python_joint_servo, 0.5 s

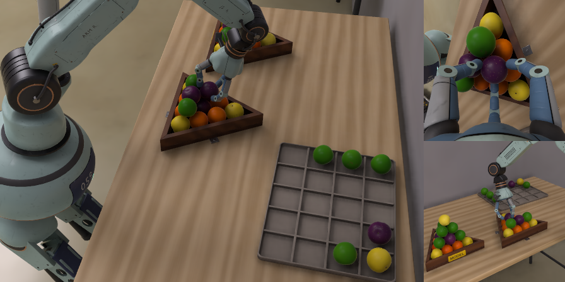R joints -36 37 92 10 64 27, 317 324 98, -42 0 -91, 91 7 -42, 49, tips 0 -32 146, 28 16 147, -28 16 146. Torso joints 263. Base. Camera 614 -895 1113, -17 69 -70, 97 24 0
arm.servo_j([-0.632, 0.652, 1.604, 0.182, 1.124, 0.463])
arm.gripper.move(0.049)
arm.move_thumb(0.000, -0.032, 0.146)
arm.move_index(0.028, 0.016, 0.147)
arm.move_middle(-0.028, 0.016, 0.146)
torso.move(0.263)
base.move(0.000, 0.000, 0.000)

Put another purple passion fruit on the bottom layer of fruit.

arm.servo_j([-0.629, 0.643, 1.593, 0.180, 1.144, 0.465])
arm.gripper.move(0.057)
arm.move_thumb(0.000, -0.037, 0.146)
arm.move_index(0.031, 0.018, 0.147)
arm.move_middle(-0.031, 0.018, 0.146)
